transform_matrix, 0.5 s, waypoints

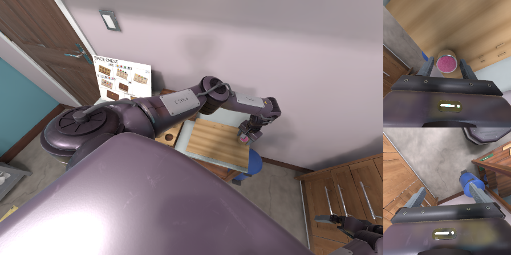R 395 -431 103, 0 0 -100, 0 100 0, 110. L 566 24 41, 0 0 -100, 23 97 0, 65. Base. Head 40 58. Camera 109 42 725, 40 34 -85, 64 -77 0
right matrix: -1.000 0.000 -0.002 0.395 0.000 1.000 0.001 -0.431 0.002 0.001 -1.000 0.103; gripper: 0.110
left matrix: -0.973 0.232 0.002 0.566 0.232 0.973 0.004 0.024 -0.001 0.005 -1.000 0.041; gripper: 0.065
base: 0.000 0.000 0.000
head: 0.697 1.021

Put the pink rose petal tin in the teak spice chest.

left matrix: -0.973 0.232 0.002 0.566 0.232 0.973 0.005 0.024 0.000 0.006 -1.000 0.041; gripper: 0.041
